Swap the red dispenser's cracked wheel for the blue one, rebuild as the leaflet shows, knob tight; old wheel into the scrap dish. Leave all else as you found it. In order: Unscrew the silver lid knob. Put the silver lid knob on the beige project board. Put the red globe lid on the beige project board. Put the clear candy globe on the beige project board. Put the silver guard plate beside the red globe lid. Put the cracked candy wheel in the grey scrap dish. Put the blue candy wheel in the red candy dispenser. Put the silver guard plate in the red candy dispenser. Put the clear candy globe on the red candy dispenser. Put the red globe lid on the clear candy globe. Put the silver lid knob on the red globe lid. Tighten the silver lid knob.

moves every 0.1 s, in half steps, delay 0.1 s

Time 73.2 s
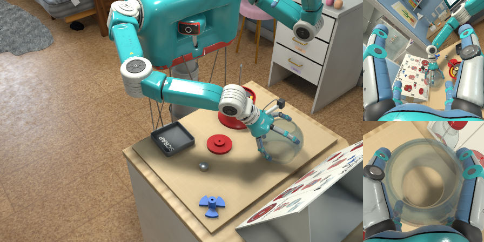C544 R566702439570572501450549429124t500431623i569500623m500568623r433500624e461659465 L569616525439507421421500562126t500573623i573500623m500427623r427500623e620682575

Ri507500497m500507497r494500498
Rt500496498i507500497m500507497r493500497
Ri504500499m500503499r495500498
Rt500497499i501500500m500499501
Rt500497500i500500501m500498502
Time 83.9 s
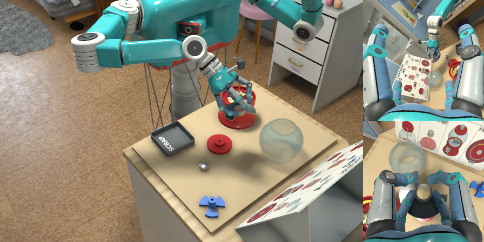C544 R537673439562570464422551465035t500479620i518500619m500528622r472500622e431636464 L569616525439507421421500562126t500573623i573500623m500427623r427500623e620682575

R490570427500522500500
R490570429500522500500
R492572437498518500500e518536497
R493574451498514498500
R496570474
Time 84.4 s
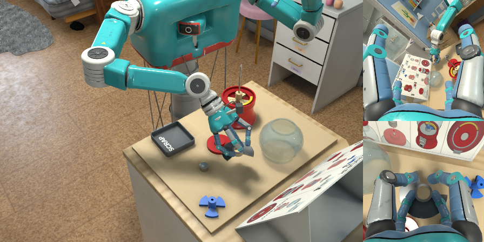C544 R534694419553570452416551480035t500479620i518500619m500528622r472500622e436647463 L569616525439507421421500561126t500573623i573500623m500427623r427500623e620682575

R498564492500504500500
R498546500
R498530502
R498512502
R500502502
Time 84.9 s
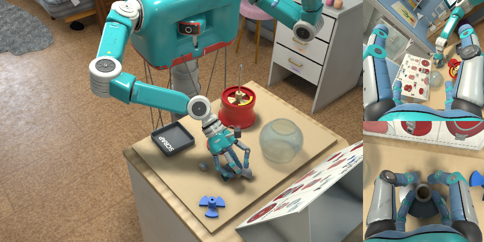C544 R534710416552569450416551483035t500479620i518500619m500528622r472500622e438656463 L569616525439507421421500562126t500573623i573500623m500427623r427500623e620682575

hold
hold
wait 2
R498494502
hold
hold
